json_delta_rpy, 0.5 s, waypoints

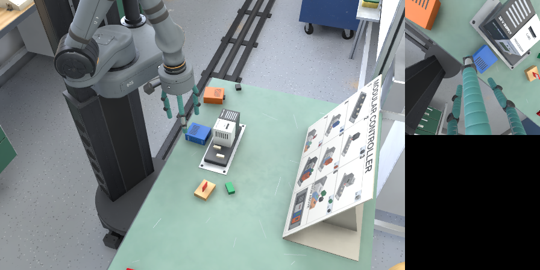R 306 55 65, 6 2 -100, 93 36 6, 87. Camera 981 -504 934, -49 47 -74, 71 71 -3

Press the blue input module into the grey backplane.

{"arm": {"position": {"x": 3.5, "y": 0.8, "z": -44.3}, "rotation": {"roll": 0.3, "pitch": -0.4, "yaw": 0.0}}}
